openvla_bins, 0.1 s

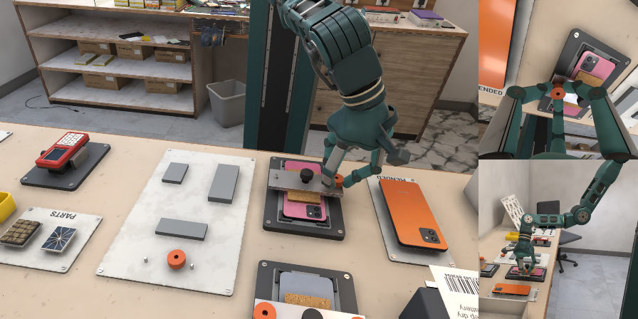R 175 33 559, -13 77 62, -96 -25 12, 19, tips 0 -18 152, 15 9 152, -16 9 152. Base. Camera 1208, 3 -80 -60

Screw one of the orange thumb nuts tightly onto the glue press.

128 128 128 126 161 153 28 128 128 128 128 128 128 128 128 128 128 128 128
